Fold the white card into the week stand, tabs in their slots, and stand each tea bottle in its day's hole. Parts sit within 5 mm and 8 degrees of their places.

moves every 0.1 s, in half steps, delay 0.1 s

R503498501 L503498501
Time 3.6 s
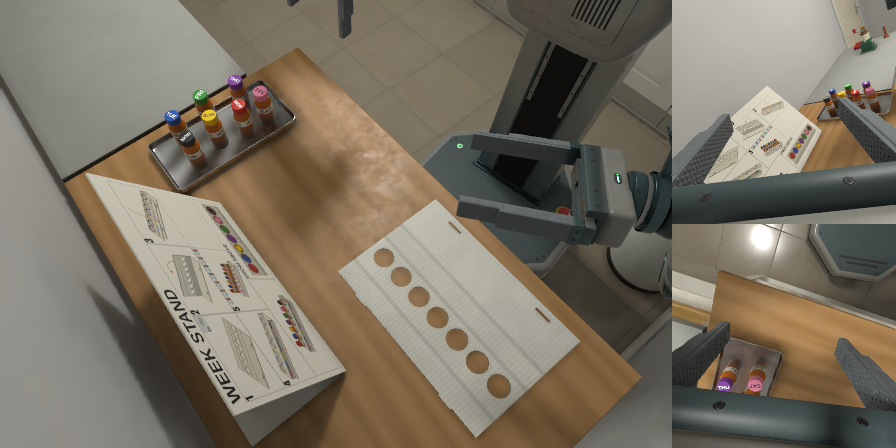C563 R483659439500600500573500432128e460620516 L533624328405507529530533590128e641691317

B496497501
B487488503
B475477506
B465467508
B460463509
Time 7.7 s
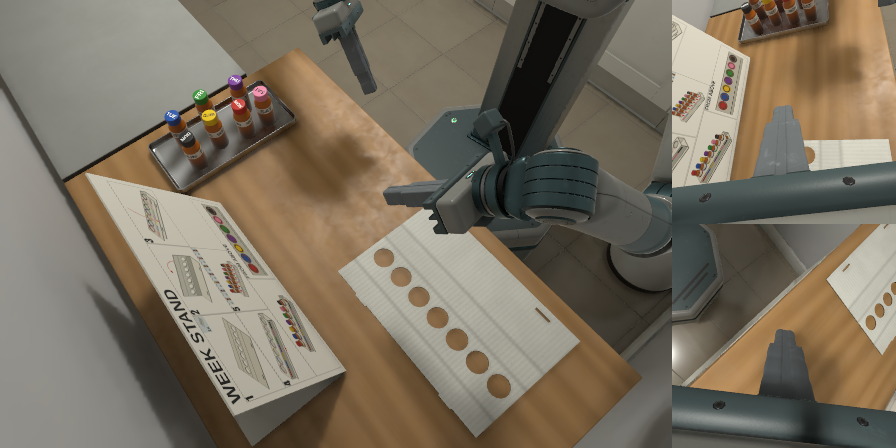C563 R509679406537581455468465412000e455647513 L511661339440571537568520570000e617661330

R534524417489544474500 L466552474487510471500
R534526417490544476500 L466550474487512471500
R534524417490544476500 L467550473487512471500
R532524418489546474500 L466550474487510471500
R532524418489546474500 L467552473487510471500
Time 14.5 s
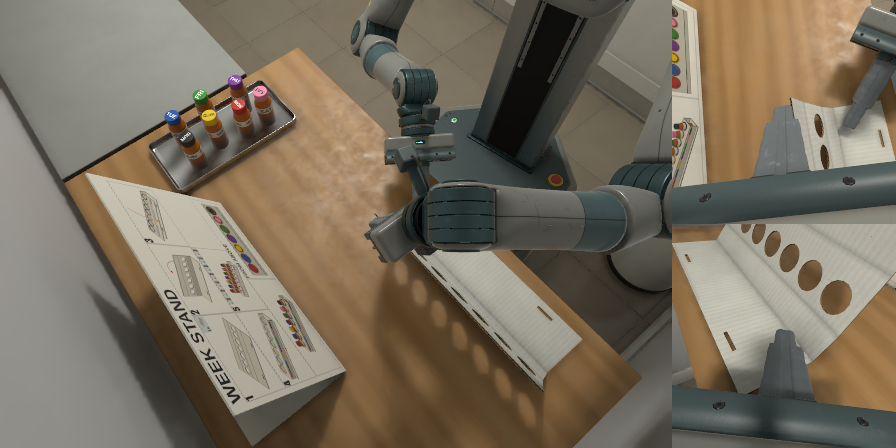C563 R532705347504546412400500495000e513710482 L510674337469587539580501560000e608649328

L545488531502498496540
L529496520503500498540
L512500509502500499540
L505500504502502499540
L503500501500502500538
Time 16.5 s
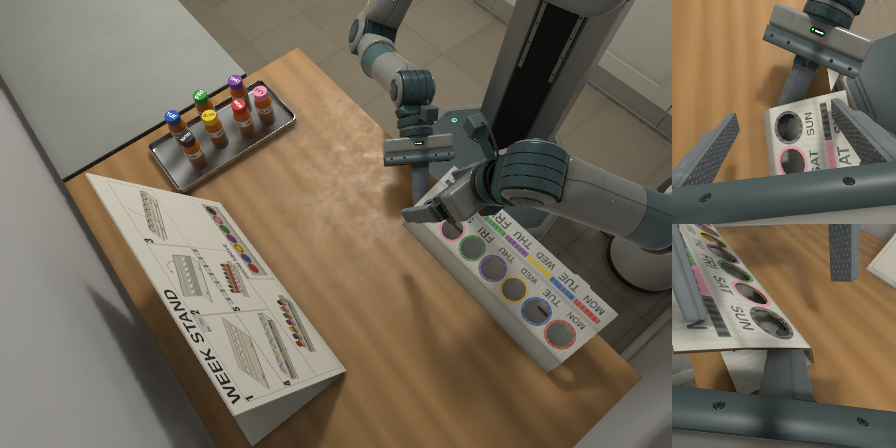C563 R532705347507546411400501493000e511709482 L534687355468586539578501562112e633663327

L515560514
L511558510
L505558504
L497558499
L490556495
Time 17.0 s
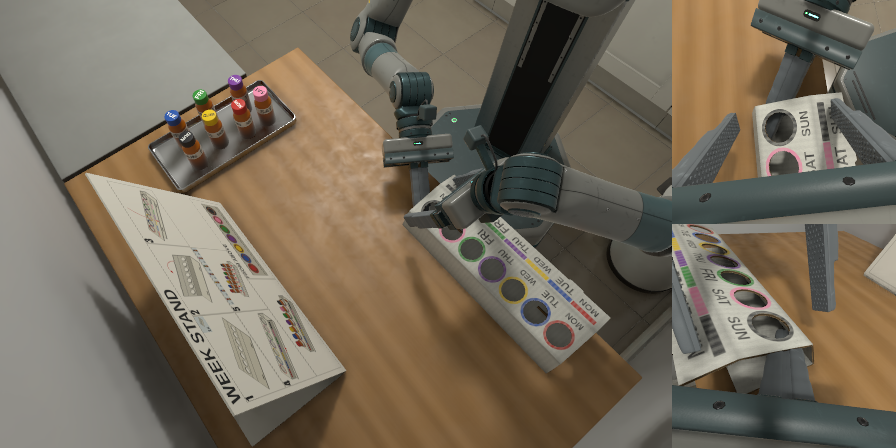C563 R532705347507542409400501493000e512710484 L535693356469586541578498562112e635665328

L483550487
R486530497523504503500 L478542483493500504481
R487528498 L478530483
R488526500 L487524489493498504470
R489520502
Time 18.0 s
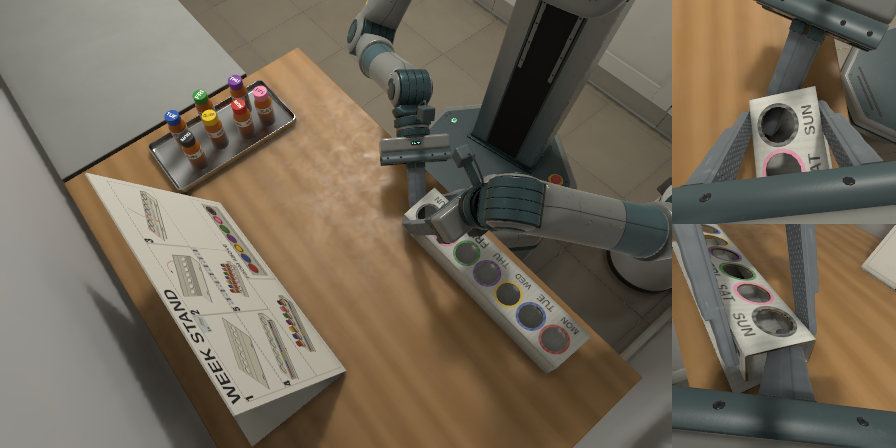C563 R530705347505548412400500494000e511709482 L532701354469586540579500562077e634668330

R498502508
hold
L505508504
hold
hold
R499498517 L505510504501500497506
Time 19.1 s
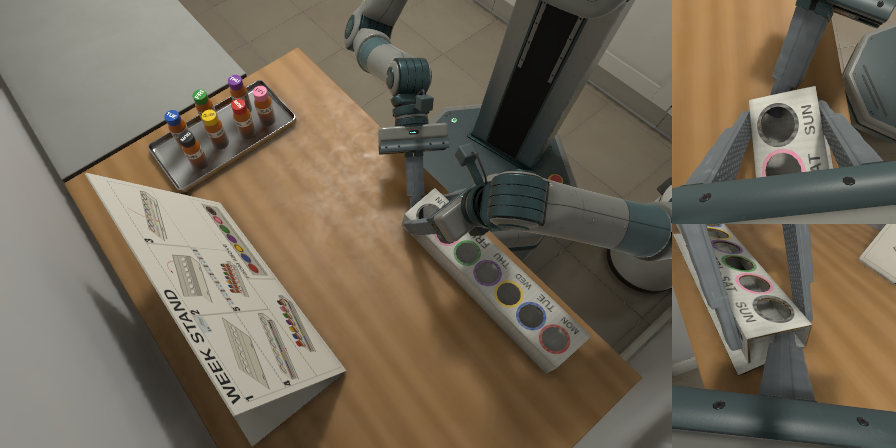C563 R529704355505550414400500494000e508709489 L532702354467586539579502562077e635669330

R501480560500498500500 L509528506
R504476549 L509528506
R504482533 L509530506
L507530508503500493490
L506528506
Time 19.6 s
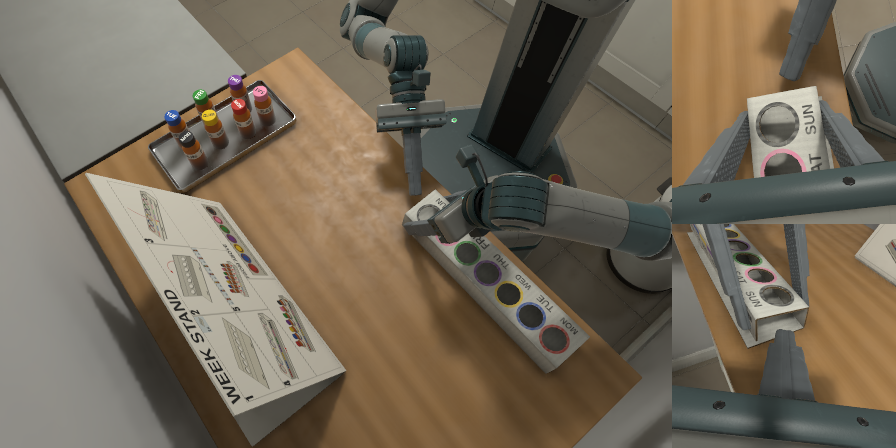C563 R529701365506550413400500493000e506708495 L533704354467586538579503562078e636670331

L505522504
L505524504
hold
L502516503
L501508502
L501502502e488504503
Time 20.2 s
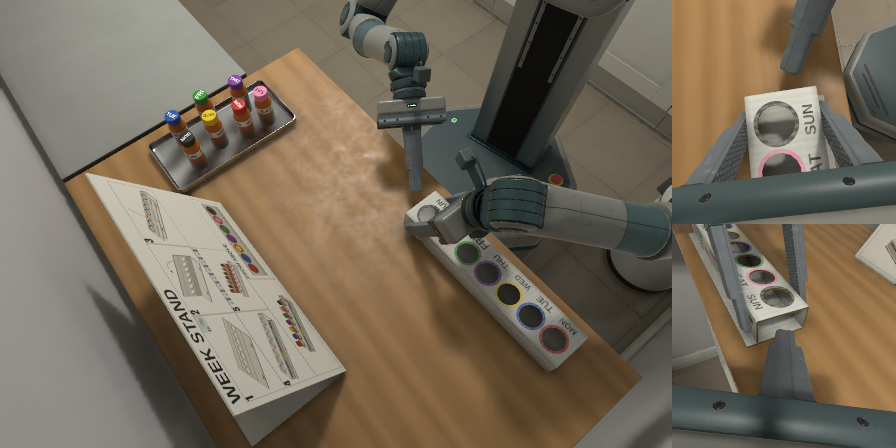C563 R529701366506550414400500493000e506708495 L533705354468586539579502562077e636670331

L501496502501500495519
hold
L501496502
hold
hold
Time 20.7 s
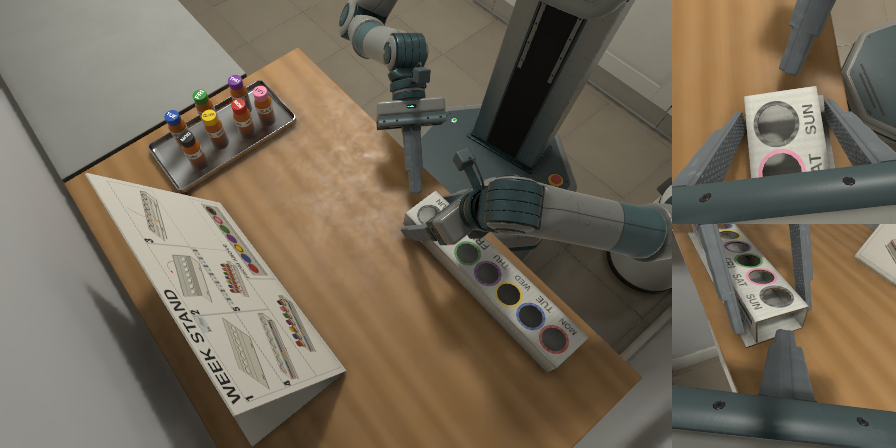C563 R529701365506550414400500493000e506708495 L533705354469587539579500562096e635670331

hold
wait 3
R499500503 L498500501
hold
hold
hold
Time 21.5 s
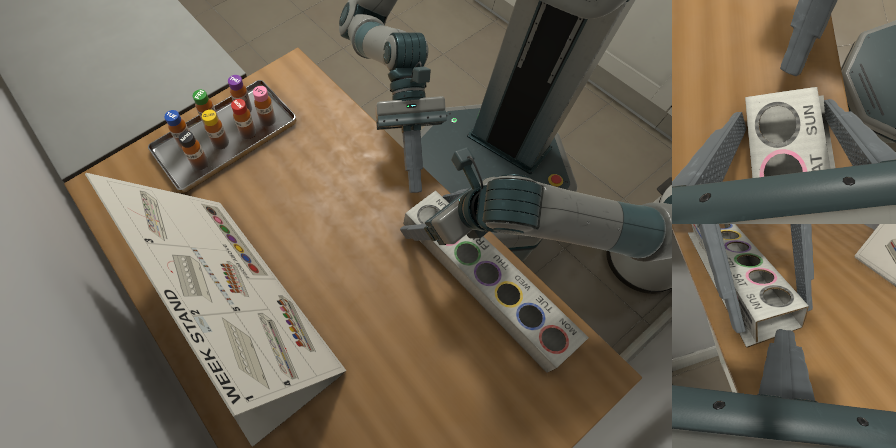C563 R529701365506550414400500493000e506708496 L533705354470587539579500562096e634670331

hold
R501480502500500500540 L503480498
R501462502500500500540 L506460494
R501434502500500500537 L509434488501496502500
R501416502 L511420487500492504500
R496394505 L506424487502480511500
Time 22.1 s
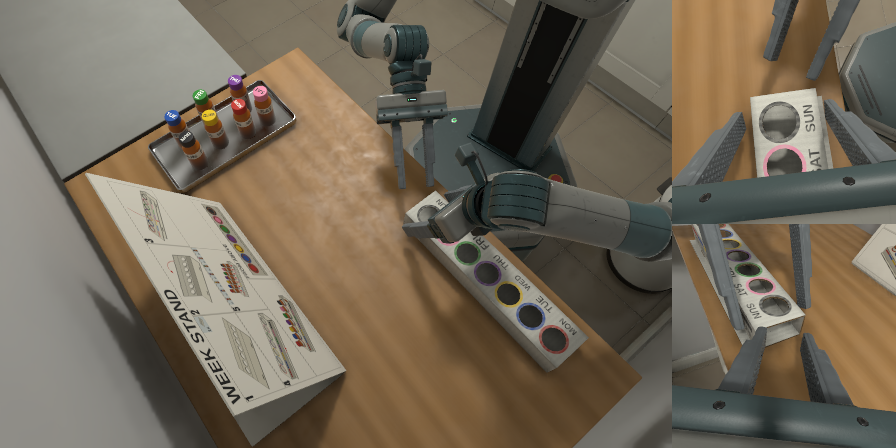C563 R529693365506550414400500493042e504707491 L534697352468586539578500563096e635667329

R486386508e445454433 L503442489502468515500
R456404524503496501500e423442469 L498458492504460519500
R424432541505494501500 L496468493504456519500
R396464556508492502500 L493470492503454521500
R382482564508492502500 L494472494503454521500
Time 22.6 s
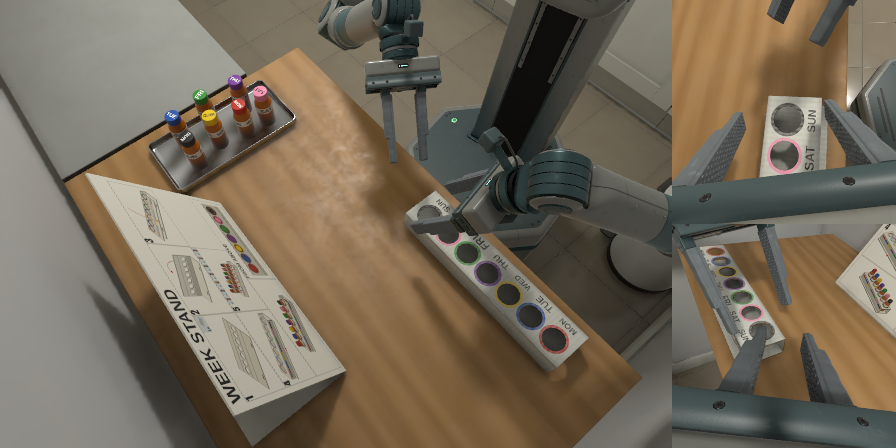C563 R519677370508552415400500491042e490697487 L533688350450581530559507580096e644668329

R377492567508492502500 L493470492503454521500
R377496567507492500500 L496470493503454521500
R376498565507494500500 L497470490503454521500e532536525
R376498565507494500500 L498472489503454521500
R378496564508494502500 L506474487503454521500
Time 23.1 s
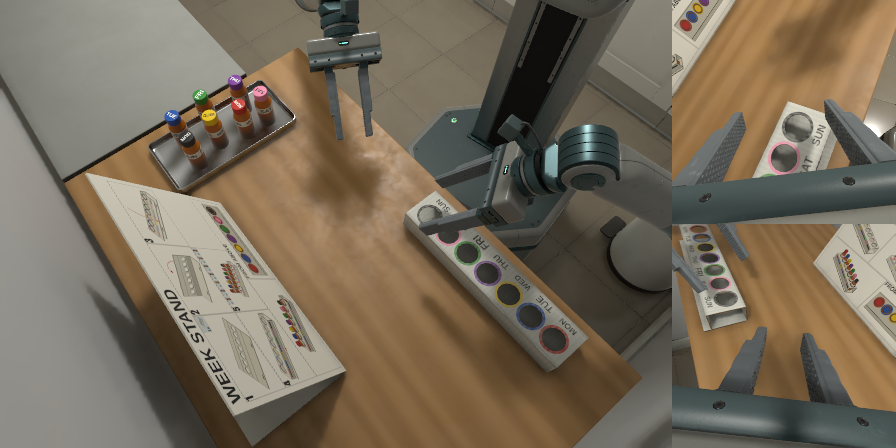C563 R497676382511556418401500486042e478686504 L532683348434573515533511594096e651672332

R378496564508492502500 L519482481503452521500
R378496564508492502500 L548494471503452521500
R376496565508492502500 L577506461502454522500
R378496564508494502500 L604520451502454522500
R378496564508494502500 L620526447502456522500
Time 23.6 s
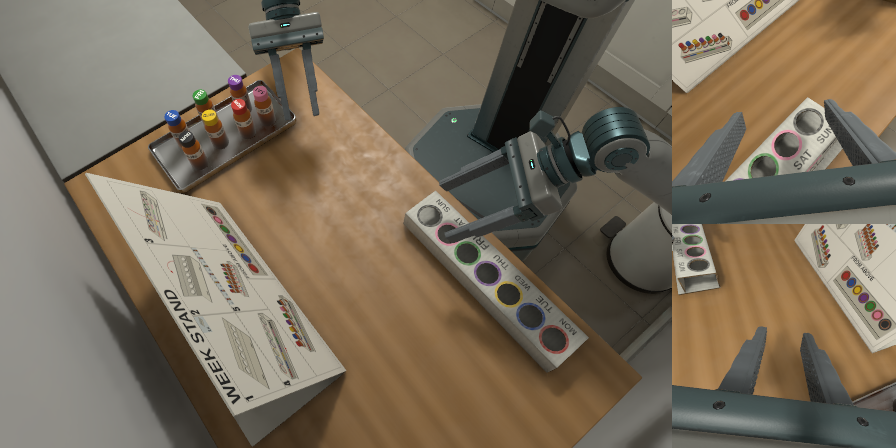C563 R470676396515562423402500480042e469670525 L542682342422562490496511599096e668681341

R379496563508494502500 L629532443502454520500
R379498563508494502500 L634532443502456520500
R389498560507494503500 L634534443502454520500
R401498553505494501500 L632534444502456520500
R422498545505496501500 L624532446501458518500
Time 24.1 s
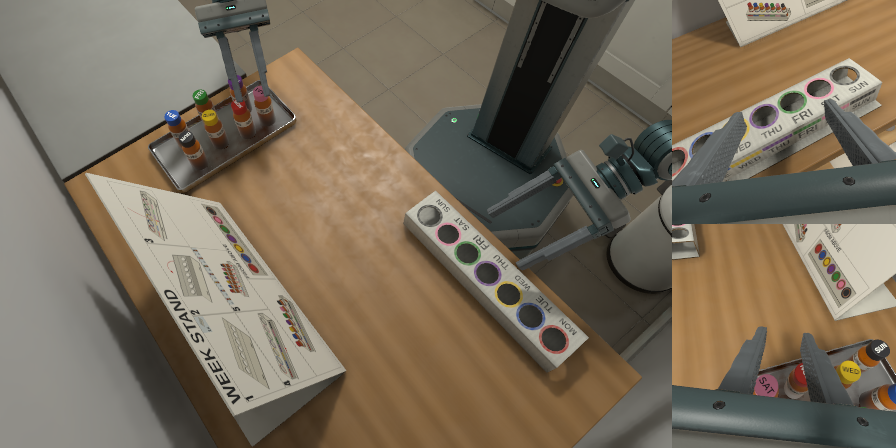C563 R447676408518565426403500476042e465661531 L567688331420551468465505594096e700683359

R439498534505496501500 L616528449500462516500e586530630
R461498521 L598524457501466513500e552548632
L580520466502472511500e525556623
R493498504 L554514477500480507500e508544586
Le499528549
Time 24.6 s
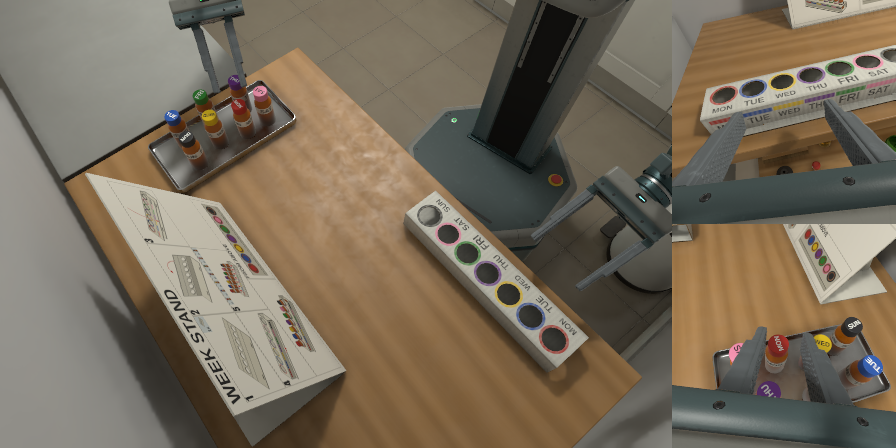C563 R439676412519567428403500474042e464658531 L586693323425545452446500584096e712689382

hold
hold
hold
hold
hold
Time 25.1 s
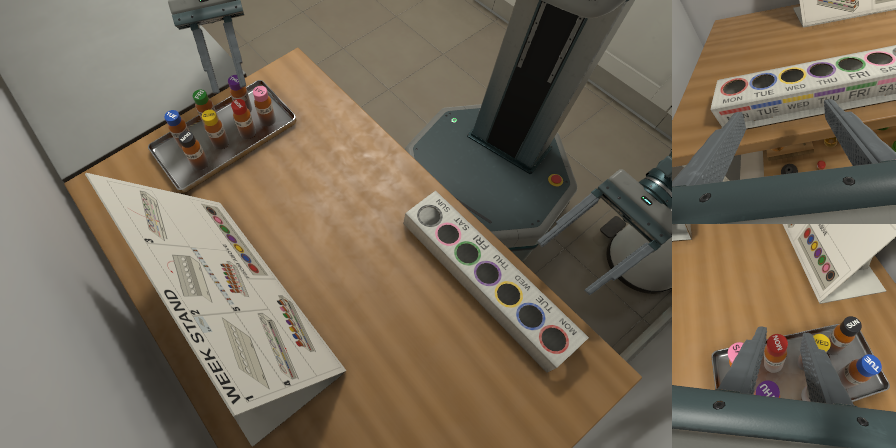C563 R439676412519567428403500474042e464658531 L587693322425544450444500583096e712691385

hold
R503498501
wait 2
R503502498500506500500
R505506497500514500500
R506512494500524500500
R505518492500532500500e515516521
R506524491498538501500
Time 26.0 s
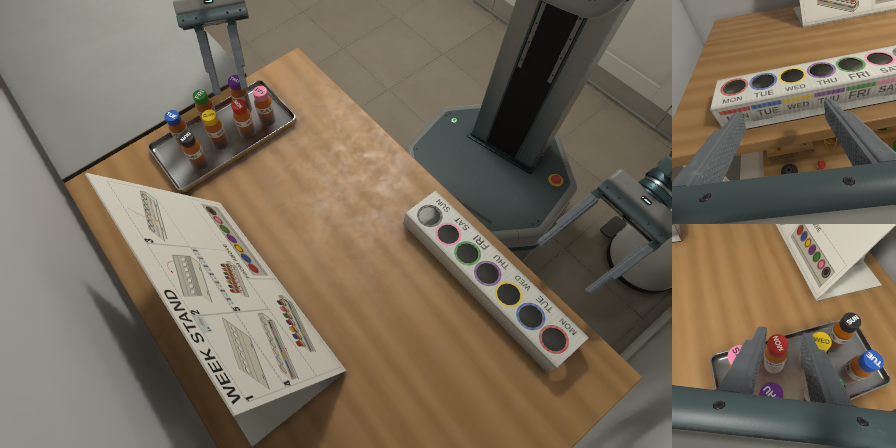C563 R439678411512567427401500484042e465659533 L587693322426544450444500583096e712691385

R507526489498542501500
R507526489498544501500
R507524489500544500500
R506522491500542500500
R508518493498536501500
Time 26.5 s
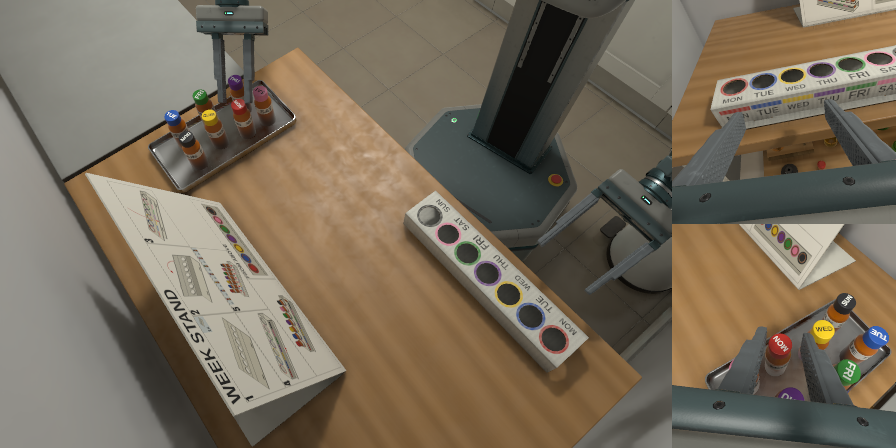C563 R440683409490567427401500513042e469664536 L587693322426544450444500583096e712691385

R505516497498528501500
R505510497498522501500
R502506499
hold
hold
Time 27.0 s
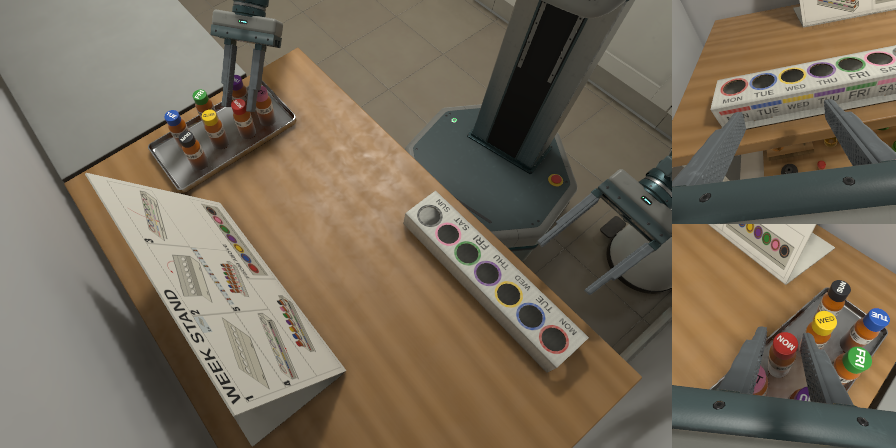C563 R441686408479567428404500527042e471668535 L587693322426544450444500583096e712691385

R501498502500500500470
R503498501
hold
hold
R503496501
R501478502
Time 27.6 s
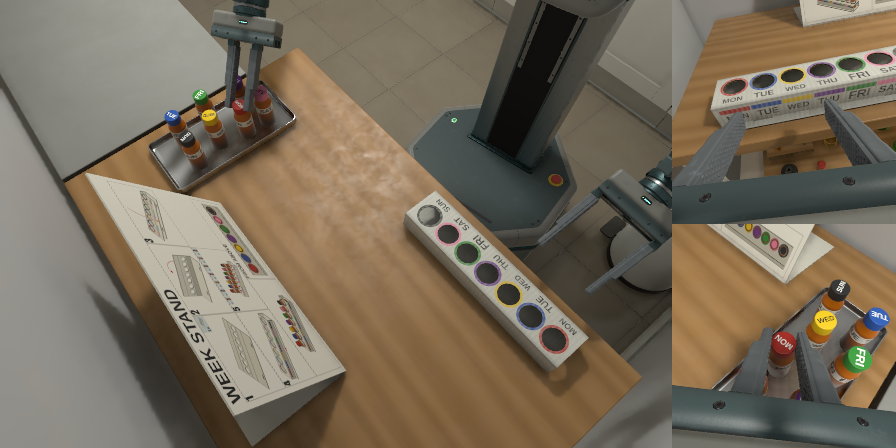C563 R441686408479567428404500528028e471668535 L587693322426544450444500583096e712691385

R501456502
R501426502
R508406498
R531404479500496500500
R559416455500492500500
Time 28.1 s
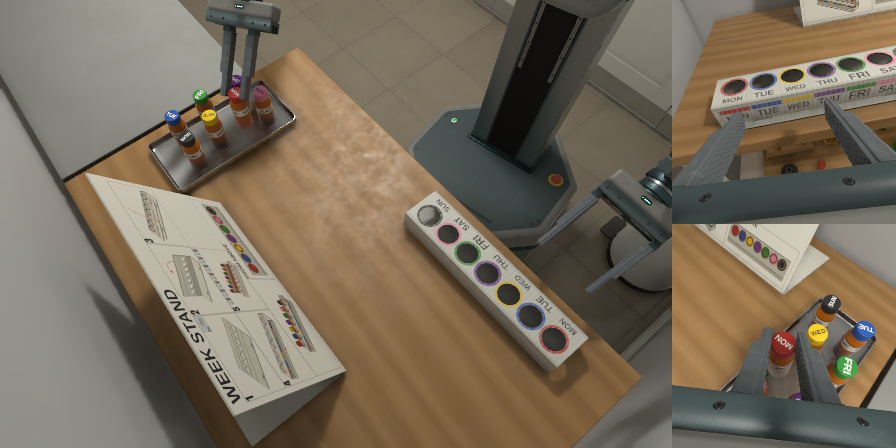C563 R442673407479567429404500527028e467663532 L587693322426544450444500583096e712691385

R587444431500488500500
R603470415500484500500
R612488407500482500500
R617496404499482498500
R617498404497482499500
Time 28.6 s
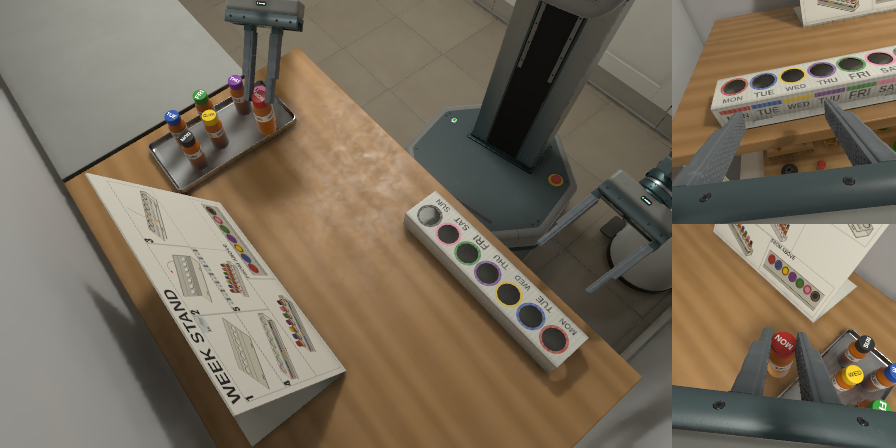C563 R460667391487567427402500518028e464667512 L587693322426544450444500583096e712691385

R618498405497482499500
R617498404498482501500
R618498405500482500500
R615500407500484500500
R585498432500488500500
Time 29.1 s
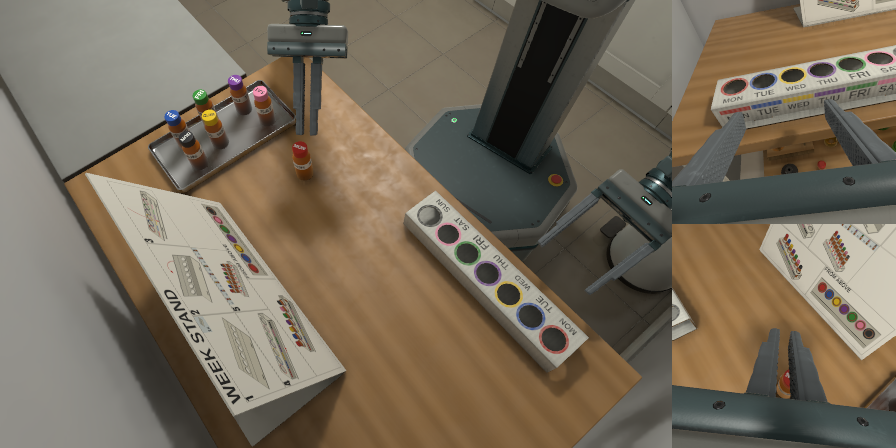C563 R483667372495567426400500506012e467672488 L587693322426544450444500583096e712691385

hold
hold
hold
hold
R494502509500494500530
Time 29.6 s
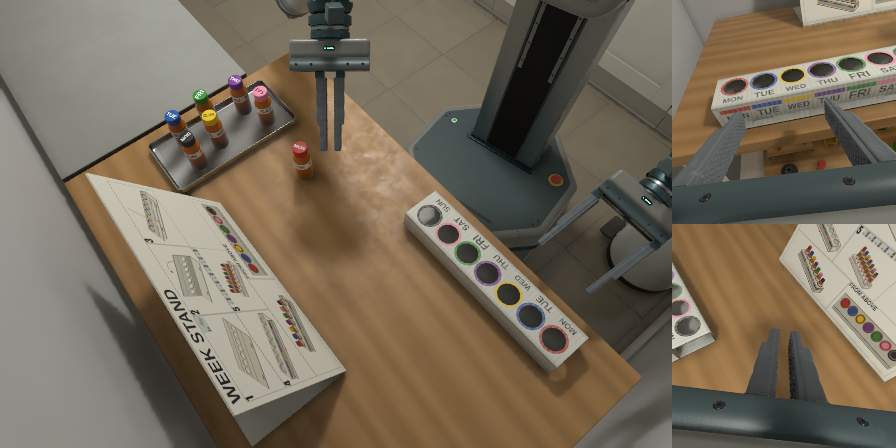C563 R489667367497567426400500503012e469673481 L587693322425544450444500583096e712691385

R488508514500486500500
R477512523500476500500
R472518531500468500500
R463522539500462500500
R459526544500456500500
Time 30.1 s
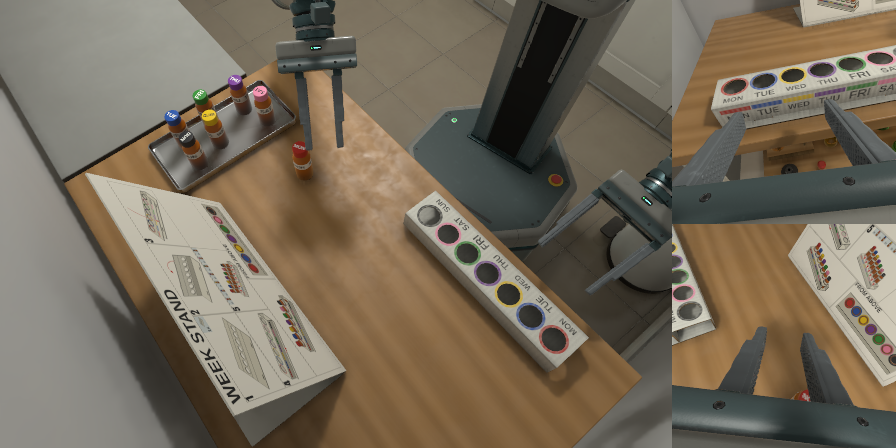C563 R485670371509567426401499488042e466671490 L587693322425544450444500583096e712691385

R455526548500452500500
R455526548499452498500
R456522547499454498500
R460522543499458498500
R468518536500466500500
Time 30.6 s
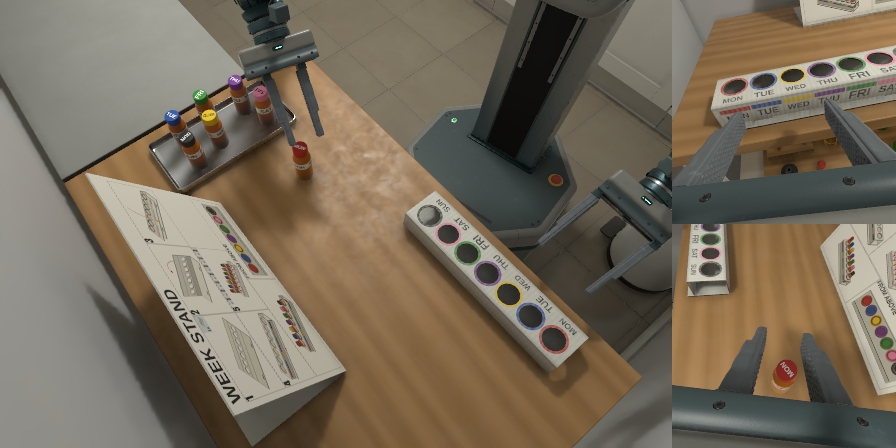C563 R476675380532567433410500457042e463667501 L587693322425544450444500583096e712691385

R475514529500472500500
R486508520
R495502510
hold
hold
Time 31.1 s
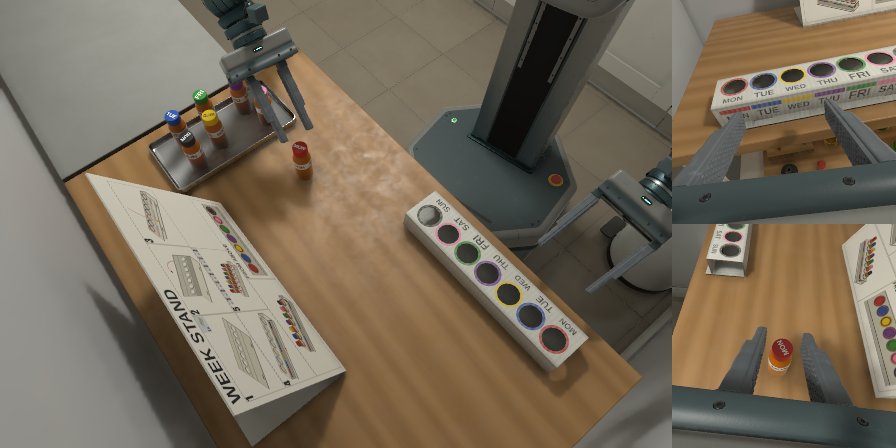C563 R473677384540567437415500447042e463666502 L587693322425544450444500583096e712691385

R501498502
hold
R502504499
R505518497
R508532493
R508544490
R508544490
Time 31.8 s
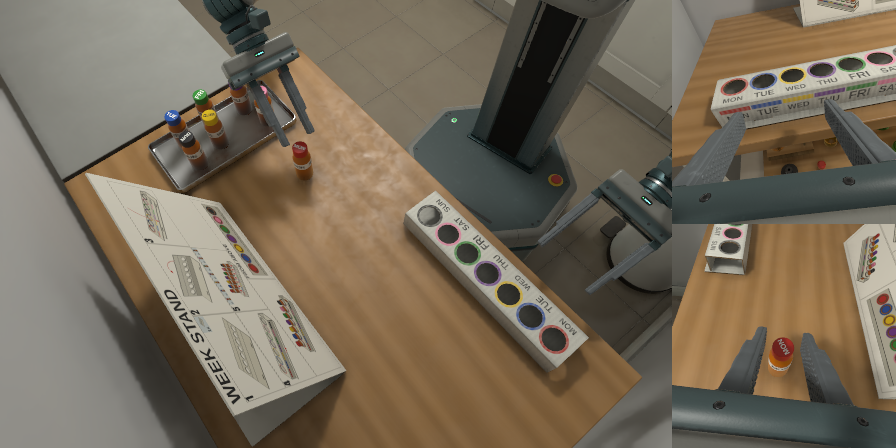C563 R474680383540567437415500447042e463667502 L587693322425544450444500583096e712691385

R506540491
R506528494
R505518497
hold
hold
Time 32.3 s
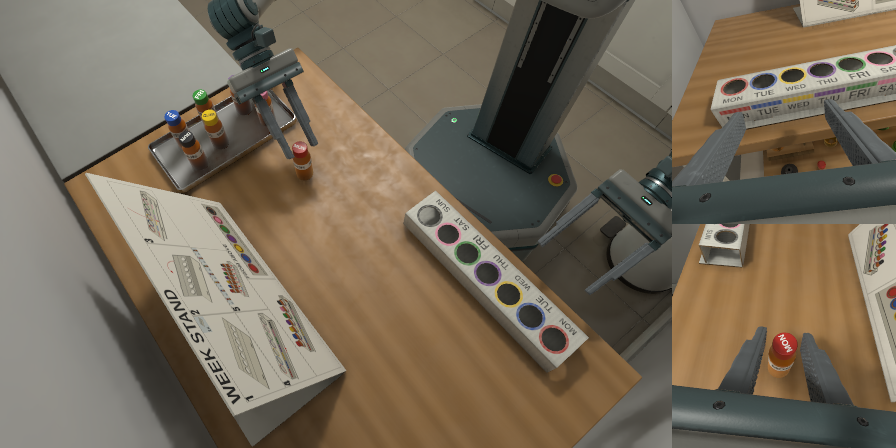C563 R475687381540567437415500447042e465670502 L587693322425544450444500583096e712691385

R501498502500500500470
hold
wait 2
R501486502
R501468502
R501442502
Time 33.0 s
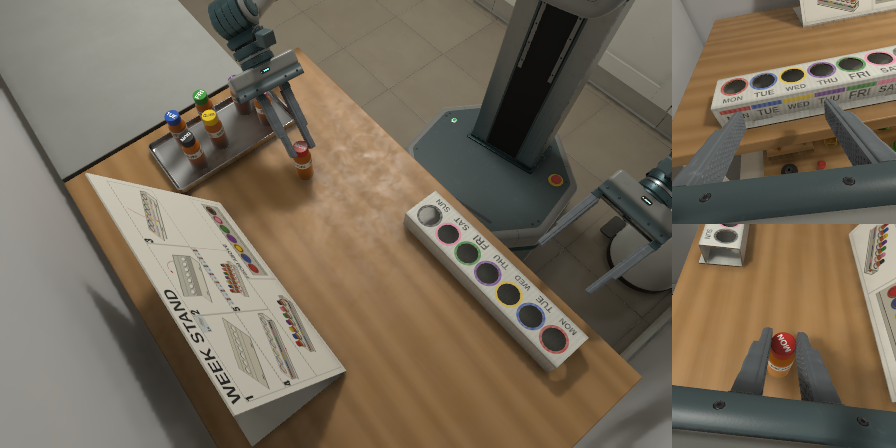C563 R475687381540567437415500447029e465670502 L587693322426544450444500583096e712691385

R501418502
R514406492
R536408471
R567428448e497486425
R589454427498498501500
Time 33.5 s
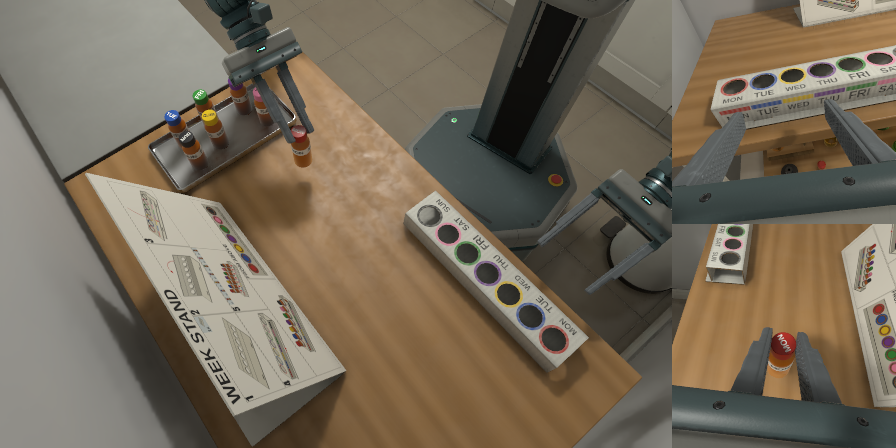C563 R476673380540567437415500447029e462664498 L587693322426544450444500583096e712691385

R601478416
R608492412
R608496409
R611498409
R611496409
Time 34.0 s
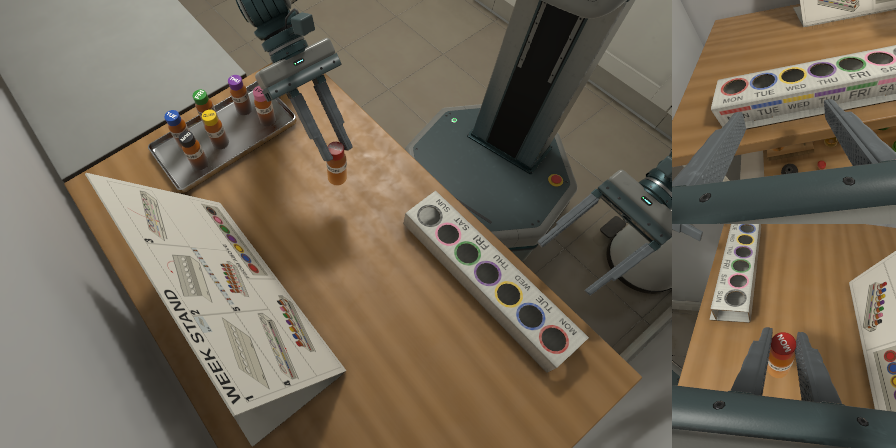C563 R495668364540567438416500446029e465665479 L587693322426544450444500583096e712691385

R611496409500498500500
R610496411
R608496409e555506390
R608498409
R608496409
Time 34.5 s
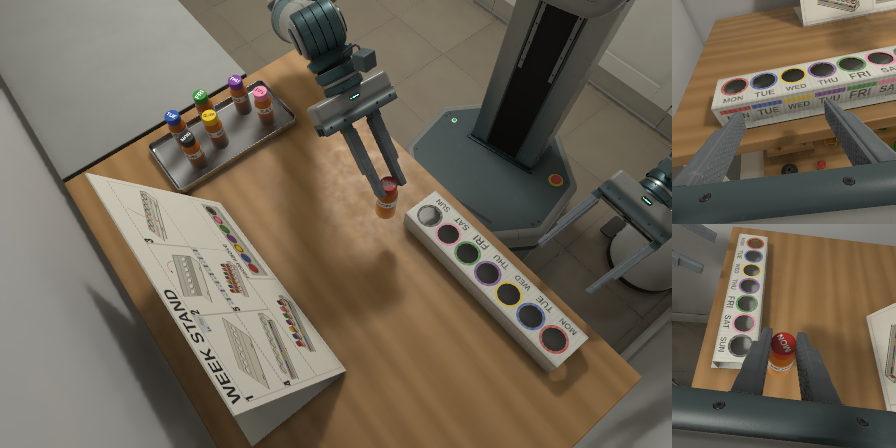C563 R516668346541567438416500445029e473666458 L587693322426544450444500583096e712691385

R610496411
R610496411497500499500
R610496411
R608498412
R608498412
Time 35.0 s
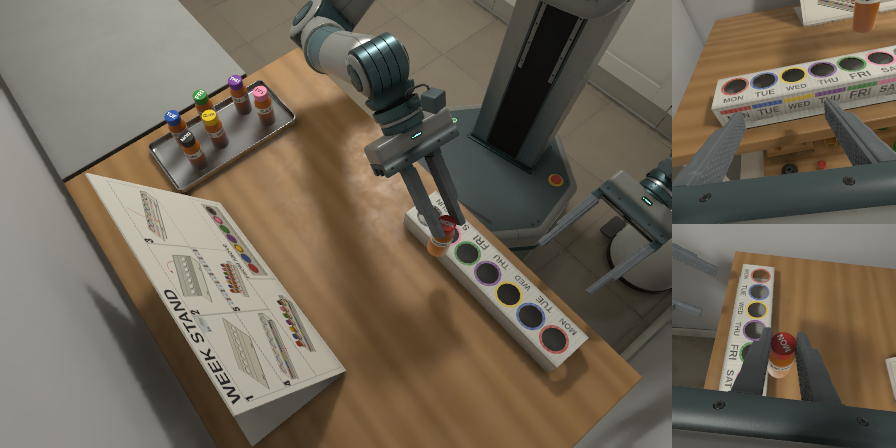C563 R540668325541567438417500445029e488664434 L587693322426544450444500583096e712691385

R608496412e588480410
R610498411500498500500e592476412
R610496411e595472414
R608496412e596466419
R604498414e597464425
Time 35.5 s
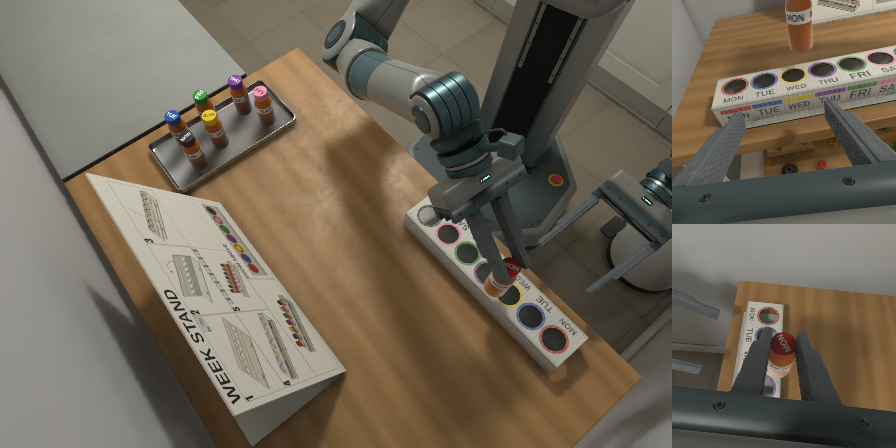C563 R562668307542567439417501444029e506659417 L587694322426544450444500583096e712691385

R595500422e593466434
R582508432
R563518450
R538530470
R517530485
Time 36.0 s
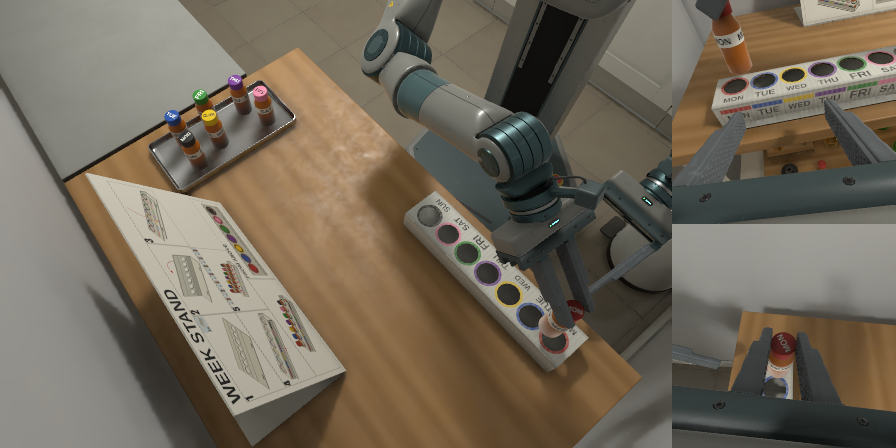C563 R579670292542567439417500444029e521654407 L587693322425544450444500583096e712691385

R505520497
hold
hold
hold
hold
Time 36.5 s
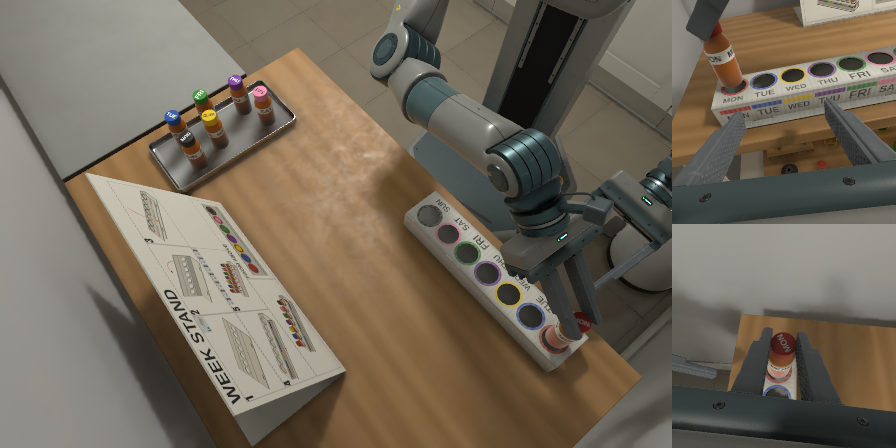C563 R580673291542567439417500444029e522656407 L587693322425544450444500583096e712691385

hold
hold
R496496505
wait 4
R500500500
R502504499
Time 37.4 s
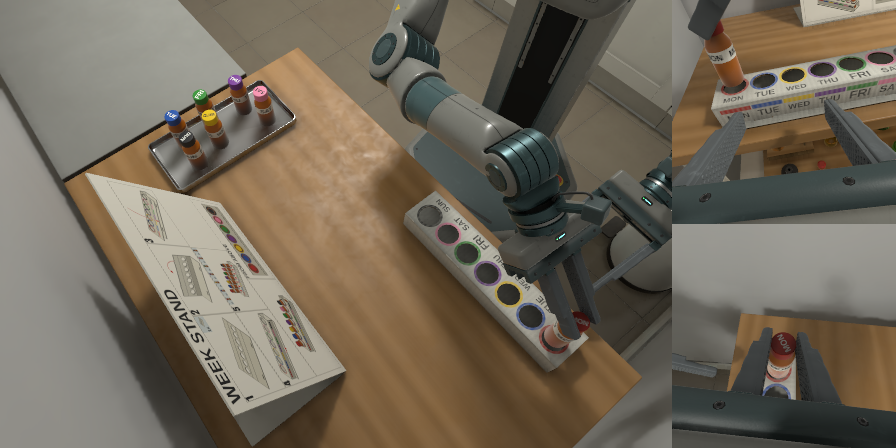C563 R580673291542567439417500444029e522656407 L587693322425544450444500583096e712691385

R502510499
R501518502
R499524503
R499528503
R499534503
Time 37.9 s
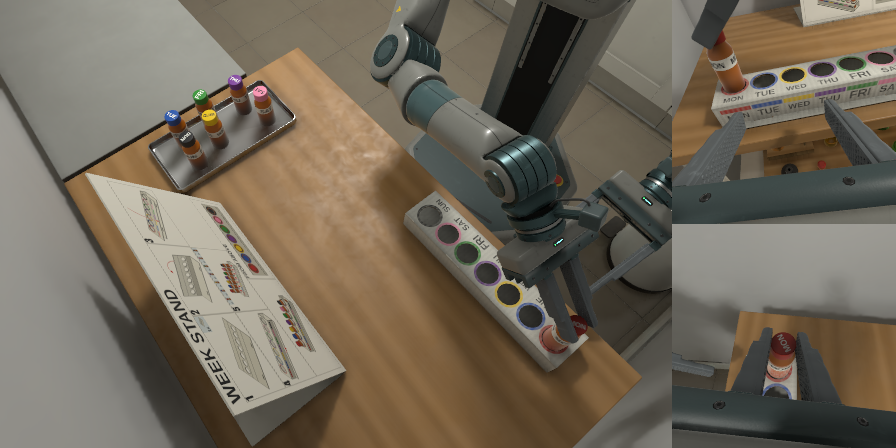C563 R580677291542567439417500444029e523657408 L587693322425544450444500583096e712691385

R499540503
R499542503
R499540503
R499528503
R499516503
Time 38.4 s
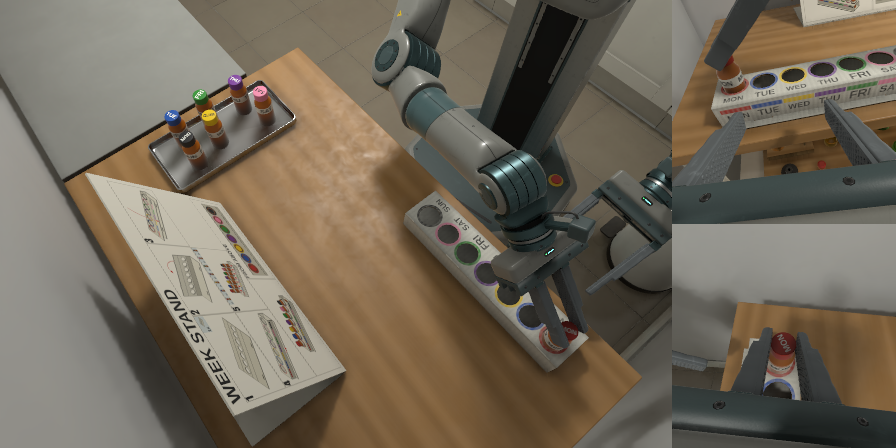C563 R580685290542567439417500444029e523661409 L587693322425544450444500583096e712691385

R499506503
hold
hold
R500500504500500500510
hold
hold
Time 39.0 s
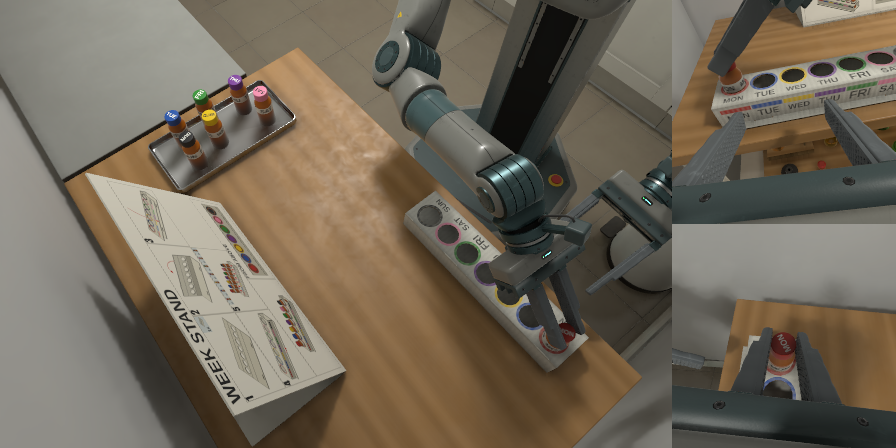C563 R580686290542567439417500444029e524662410 L587693322425544450444500583096e712691385

hold
R499492503
R497478507
R495460510500500500503
R484438519
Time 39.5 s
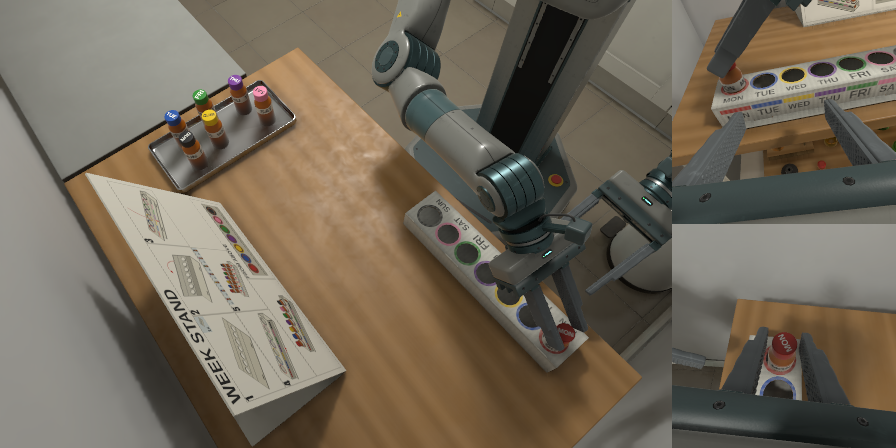C563 R580685291542567439417500444042e523662410 L587693322425544450444500583096e712691385

R469428530500504500500e466484506
R440440548500508500500e446502526
R411462565500514500500e427522546
R389482576500516500500e416534562
R378492581500518500500
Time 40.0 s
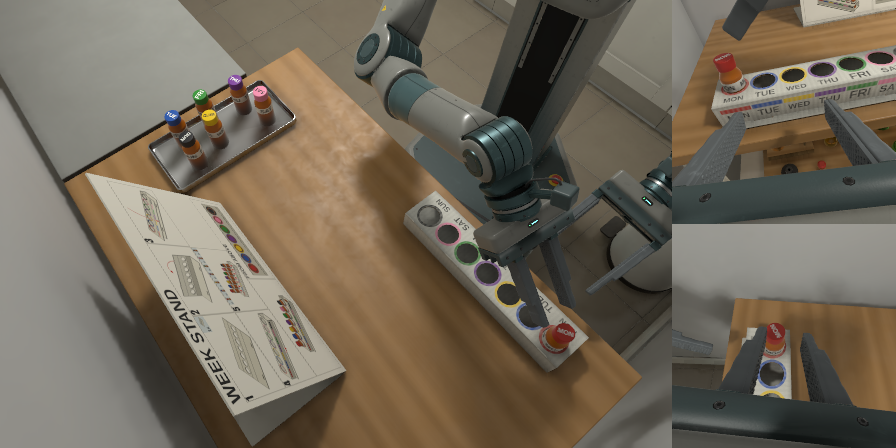C563 R568675300538567436414500449042e511662415 L587694322425544450444500583096e712691385

R376498582500520500500
R375500583500520500500
R377500583500520500500
R376500584500520500500
R376500584500520500500
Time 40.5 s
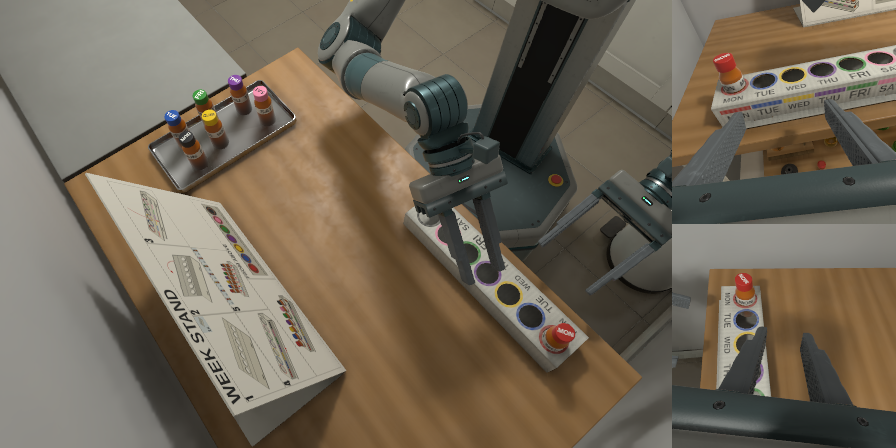C563 R546675314530567432408500460042e498668428 L587693322425544450444500583096e712691385

R373500584500520500500
R376502584502520499500
R375500583500520500500e443516591
R376500584500520500500
R376500584500520500500
